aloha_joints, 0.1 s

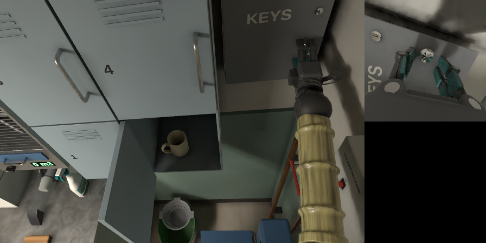R joints 123 0 55 45 -27 -6 73, 1107 204 415, 80 60 -4, -4 -2 -100, 56. Torso joints 792. Camera 458 -79 981, 31 53 -79, 72 -67 -16
[2.144, -0.001, 0.968, 0.780, -0.467, -0.097, 1.275, 0.50, 0.792]

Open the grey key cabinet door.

[2.137, -0.007, 0.973, 0.765, -0.468, -0.097, 1.271, 0.50, 0.792]
